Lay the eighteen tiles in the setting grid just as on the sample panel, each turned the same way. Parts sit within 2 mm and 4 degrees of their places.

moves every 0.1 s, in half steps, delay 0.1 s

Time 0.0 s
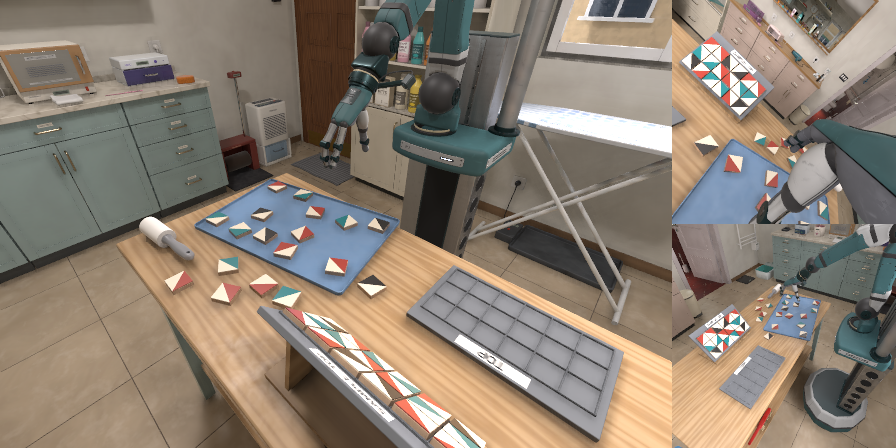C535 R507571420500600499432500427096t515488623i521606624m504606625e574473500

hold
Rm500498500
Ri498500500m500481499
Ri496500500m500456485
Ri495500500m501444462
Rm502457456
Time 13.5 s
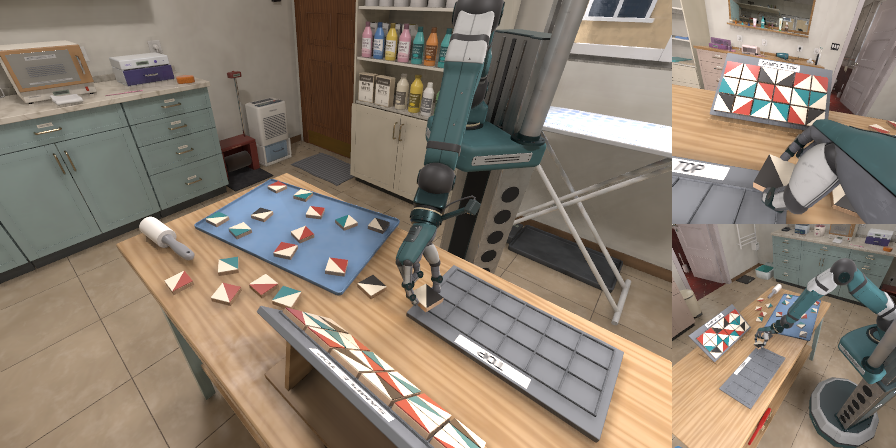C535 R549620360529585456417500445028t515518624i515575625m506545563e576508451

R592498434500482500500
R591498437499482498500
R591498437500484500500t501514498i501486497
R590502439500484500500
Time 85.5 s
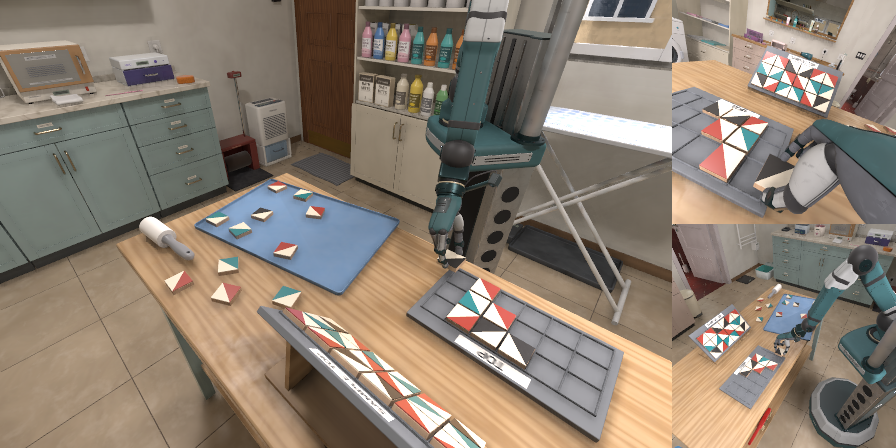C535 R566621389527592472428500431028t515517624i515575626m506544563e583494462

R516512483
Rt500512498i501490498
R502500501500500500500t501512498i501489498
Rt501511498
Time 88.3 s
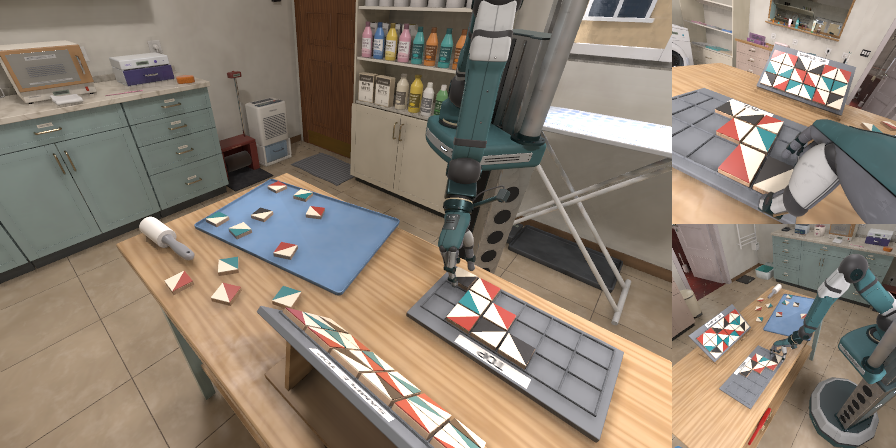C535 R571627384530590468427500432038t515510625i515583626m506543571e583500455

R493474506502498501500m500500502
R485452514505496505500i500501500m500500502
R464450534509496510500
R442466554514494515500
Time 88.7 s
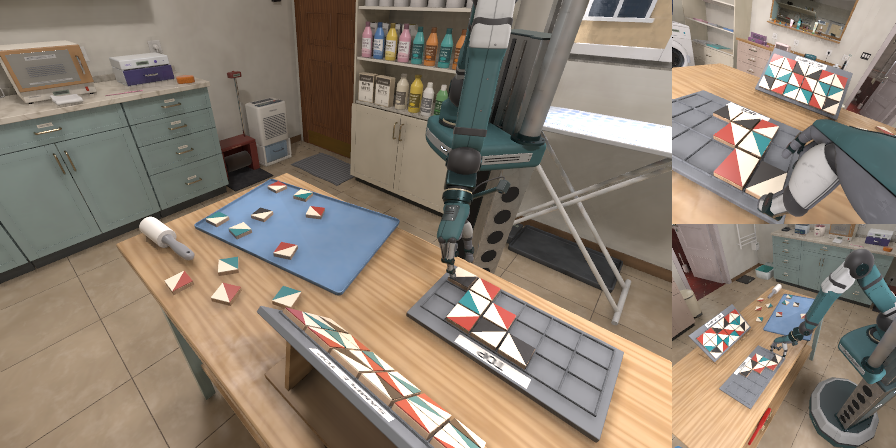C535 R567620388527592472428500430039t515509625i515584626m506543574e583494462

R428482566517494516500
R425494569519494518500
R425498569517492518500
R424500572517492518500
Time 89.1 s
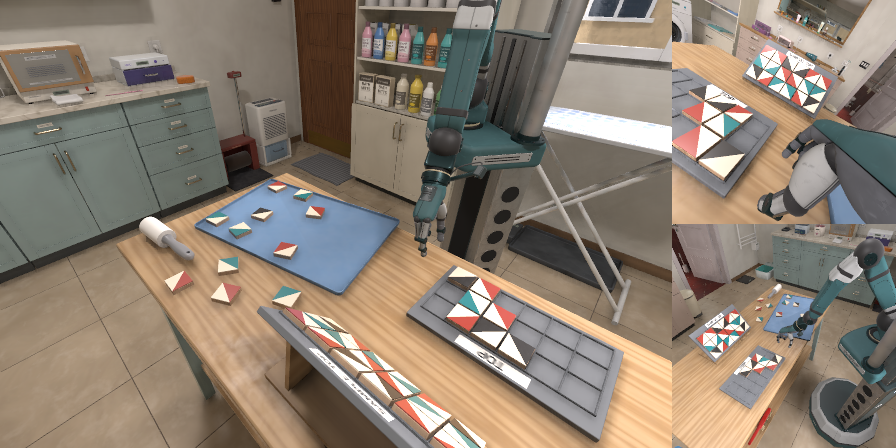C535 R553618401517597483431500427039t515509625i515584626m506543574e580490469

R424500572517492518500
R424500572517492518500
R424500572517492518500
R422500572515490519500
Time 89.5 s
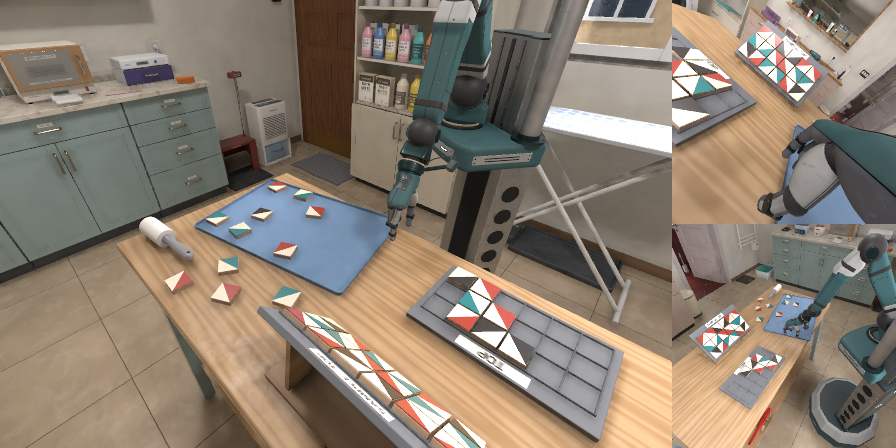C535 R538618416505600496436500423039t515509625i515584626m506543574e575488475

R422498574516490521500
R422500574516492521500
R424500574515492519500
R424502574513492519500
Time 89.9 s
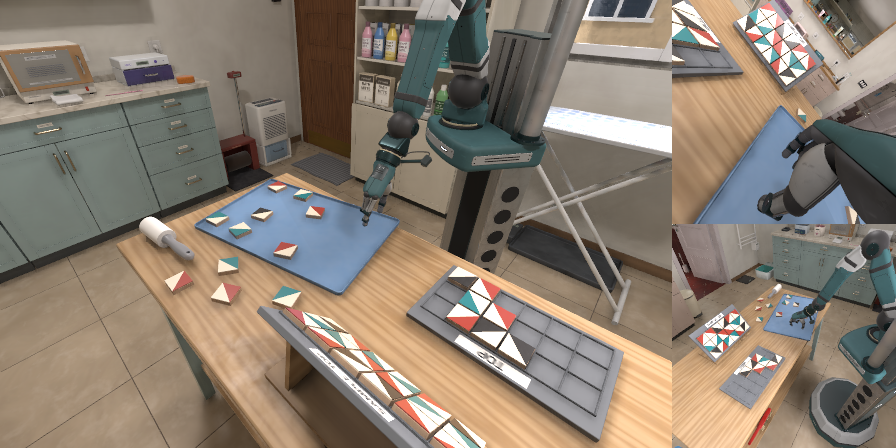C535 R522618431491599507441500419039t515509625i515584626m506543574e569487481

R422500574514494521500
R423500576514494521500
R423500576514496521500
R425502576514496521500
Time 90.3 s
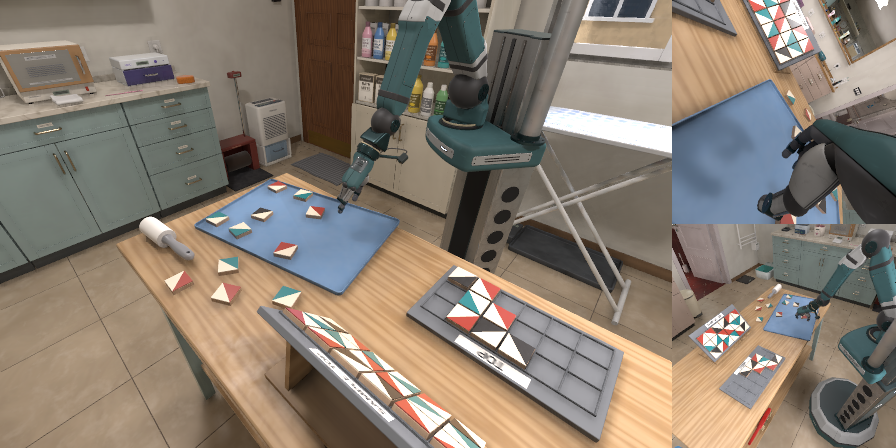C535 R504618449474595517445500416039t515509625i515584626m506543574e562488488

R425502576514498521500
R425502576514500521500
R425502576514500521500
R425502576514500521500
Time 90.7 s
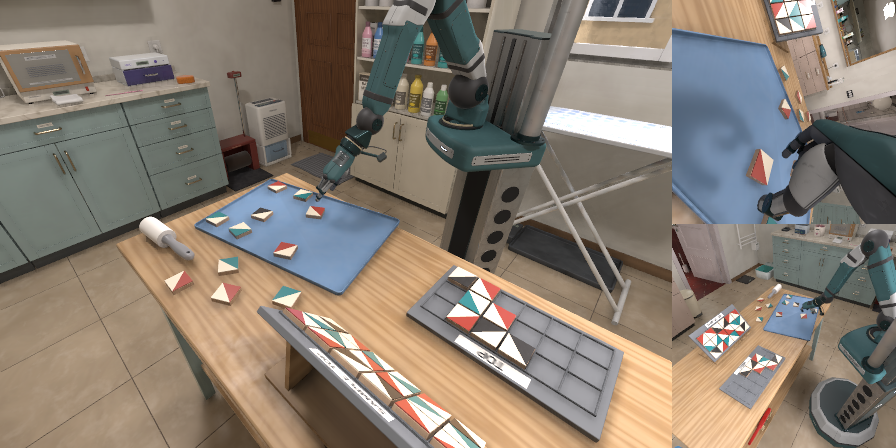C535 R488618464460588526446500416039t515509625i515584626m506543574e555490493

R425504576514502521500
R428506573511502520500
R438510562511502518500
R453514550510502514500
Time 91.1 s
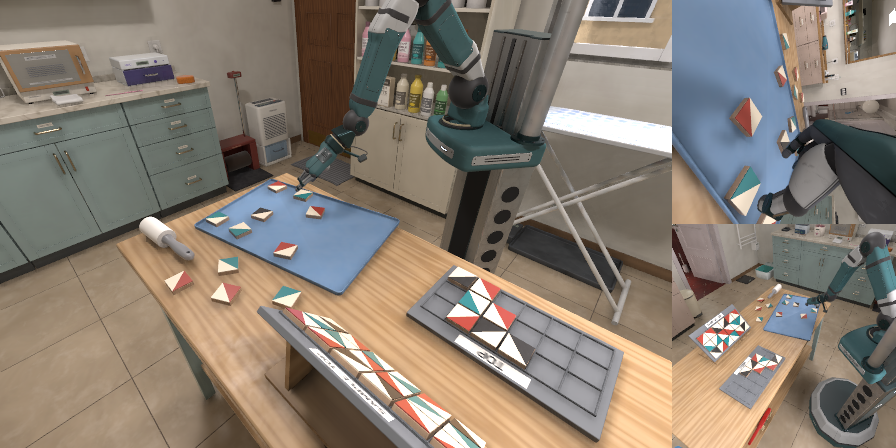C535 R474619477450580533445500416039t515509625i515584626m506543574e549493497

R475510529504502509500
R490502511
R499500502501500502500
hold
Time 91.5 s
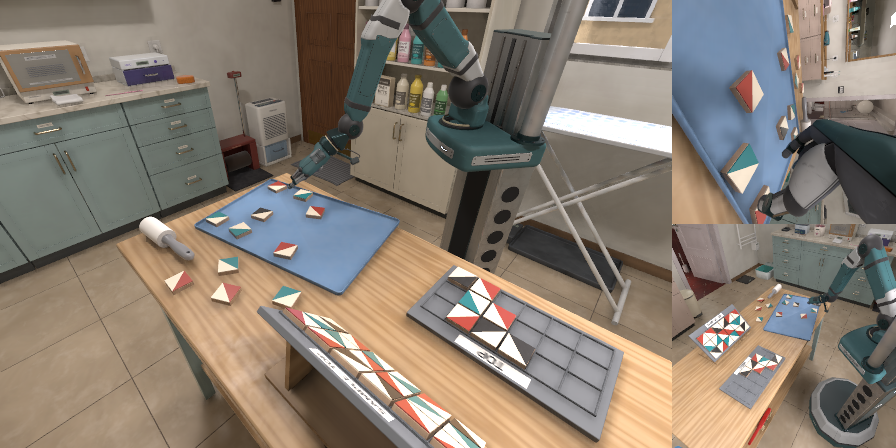C535 R469620482446576536445500417039t515509625i515584626m506543574e545497499

hold
hold
hold
R507514496
R514528492499498498500
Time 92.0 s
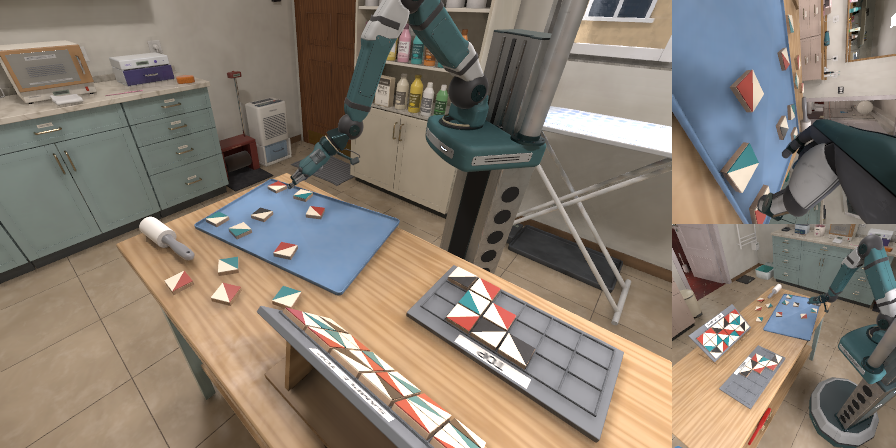C535 R469620482446576536445500417039t515509625i515584626m506543574e545497499

R513538493
R507538496
R502528499
R499514498
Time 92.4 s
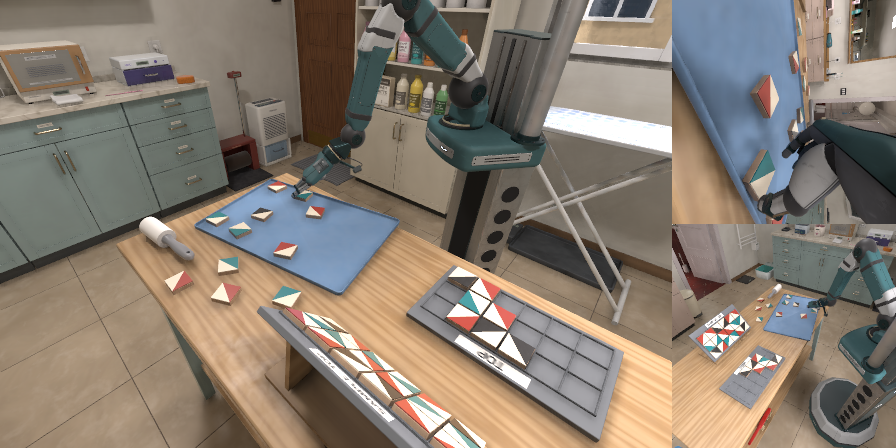C535 R471628481446576535446500416040t515509625i515584626m506543574e540502497

R493504489497500497500
R486500479497500495500
R483498474497500495500
R485498475497500497500
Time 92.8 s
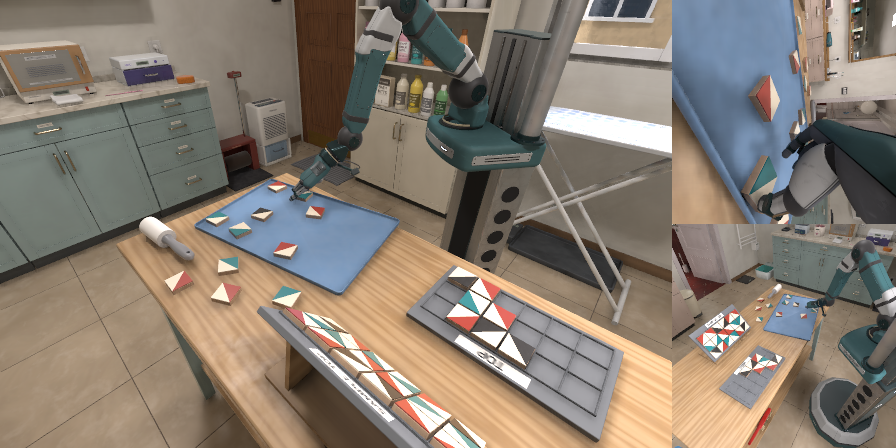C535 R469629478448578534445500416040t515509625i515584626m506543574e539503496

R492498484
R497500495499500498500
hold
hold
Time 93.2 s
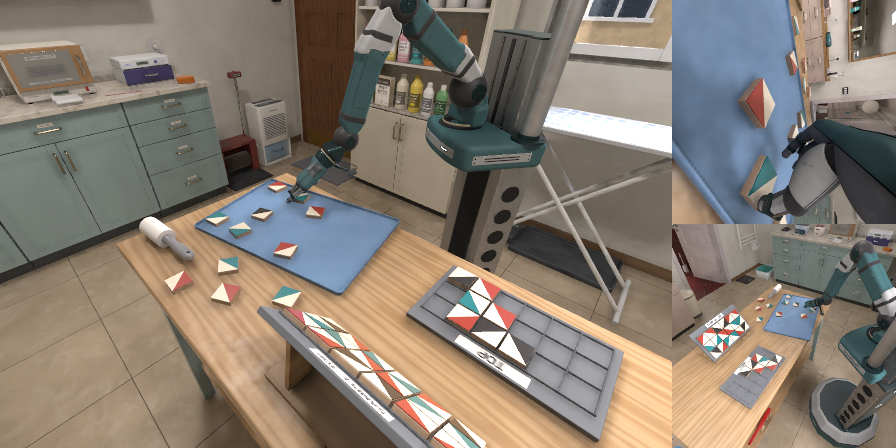C535 R468629476449580533445500416040t515509625i515584626m506543574e539503495

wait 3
R506500507t500503500i500497500
R512502513501500502500t501513499i501487499m500500498
R512508515t500505500i500495500m500500499
R510512514501502502500t500499500i500502500m500500501
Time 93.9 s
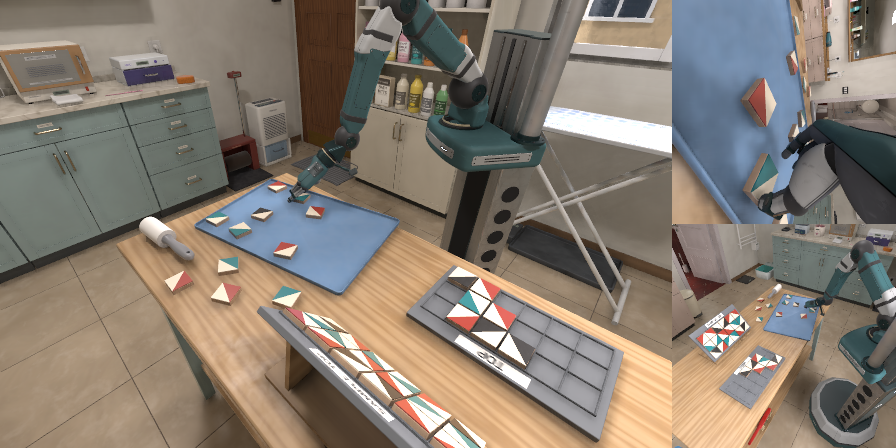C535 R469629477449579533445500416034t515512625i515580625m506543574e539503495

R506512509t500494500m500500501
R503510503t502497500i500499500
R502508499500498500500t503507500i501490499m500500499
R501504498502498501500m500500498
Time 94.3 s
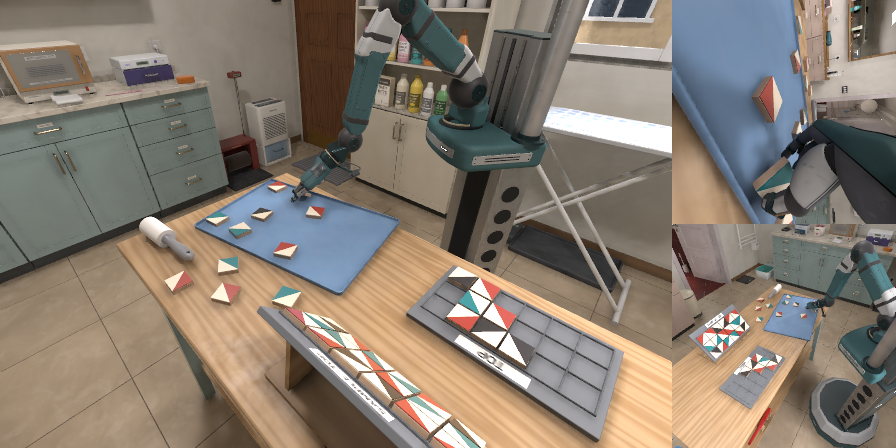C535 R470631479448579534445500417035t512512624i515579626m506543574e538504495

Rm500500497
Rt503503500i499504500m500500501
Rt502499500i499505501
hold
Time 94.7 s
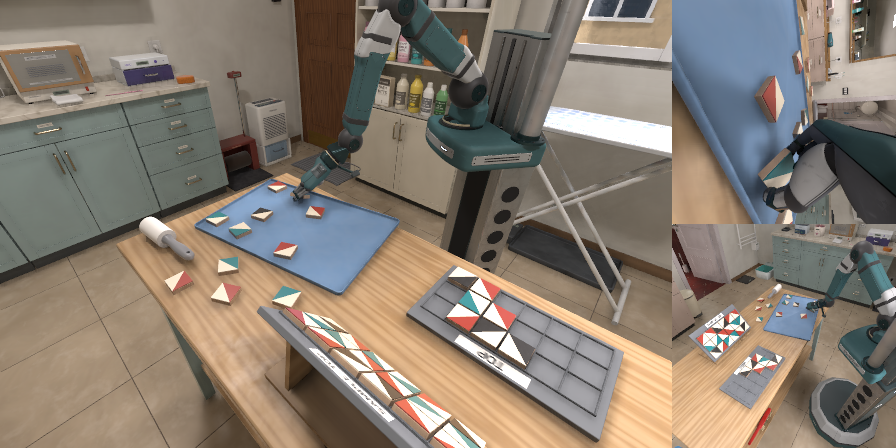C535 R470631479448578534446500416024t514519624i516572625m506544572e538504495

Rt502499500
Rt501500500
R500500500
R498500501497506495500t499500500
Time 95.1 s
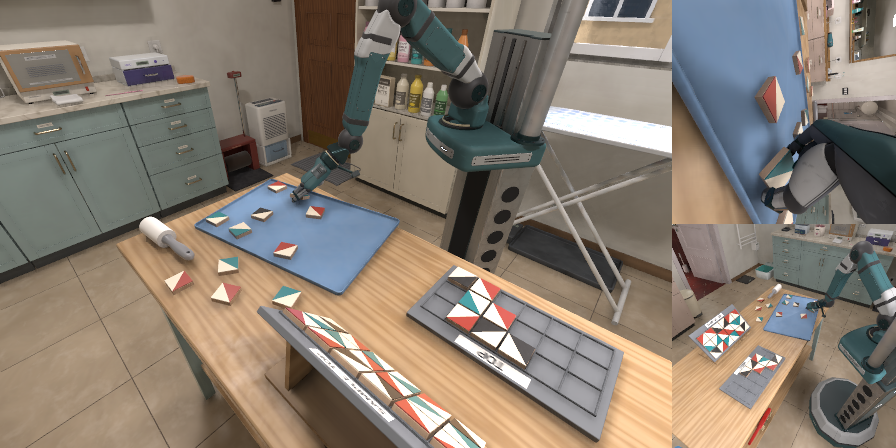C535 R470631479448578534446500416028t516517624i515577626m506544574e538504495

R496498501488514485500
R494496502484522479500
R494496502482524478500
R494496502482526478500
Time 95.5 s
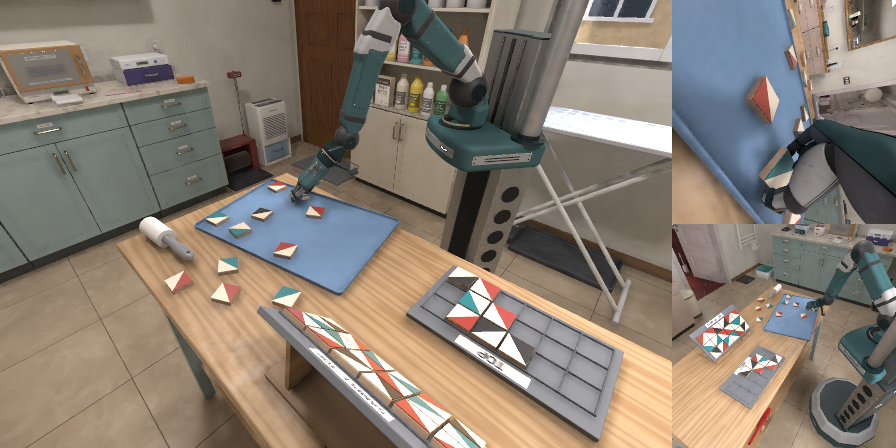C535 R470631479461586532437500423028t515517624i515577626m506544574e539503496

R494496502480528480500
R496496501481528482500
R496498501481528484500
R497498503481528484500
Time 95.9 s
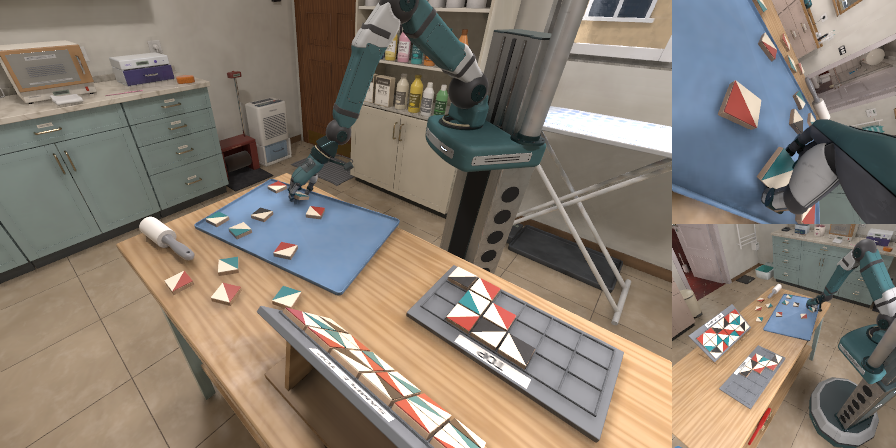C535 R470631479477594526424500435028t515517624i515577626m506544574e540502497

R495498503480530487500
R497498503480530489500
R497500505481530491500
R497500505479532491500
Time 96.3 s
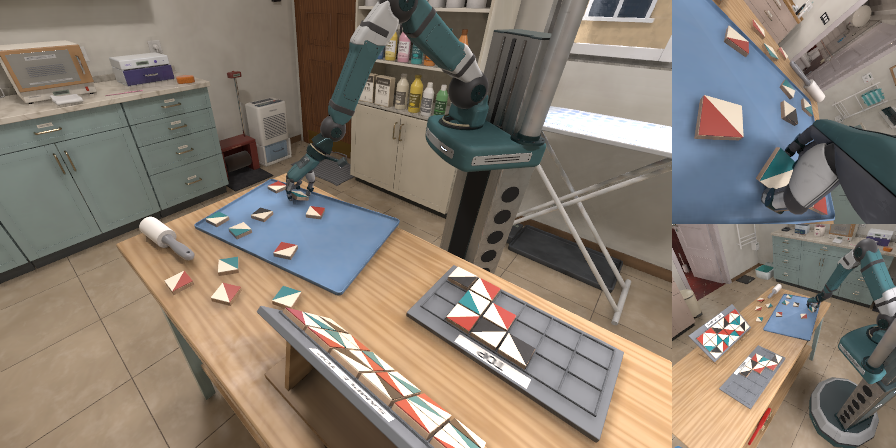C535 R469631479492598516412500453028t515517624i515577626m506544574e539502499

R497500505480532493500
R499500504480530493500
R499500504480530495500
R499500504478532495500
